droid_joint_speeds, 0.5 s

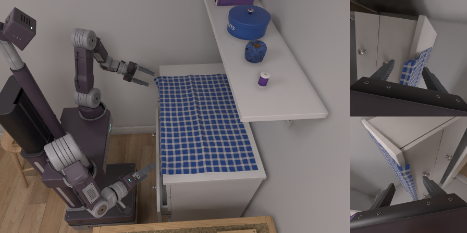R joints 57 23 142 74 74 -56, 368 -216 874, 67 66 -33, -45 0 -89, 80. L joints 71 16 142 92 61 -64, 369 388 873, 89 -8 -44, 44 0 90, 80. Torso joints 479. Camera 454 -729 1842, 4 64 -76, 100 -6 0

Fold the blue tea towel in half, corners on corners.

[-0.03, 0.20, 0.02, 0.16, 0.04, -0.35, 0.42, -0.03, 0.23, 0.02, 0.11, 0.19, -0.28, 0.42, 0.000]
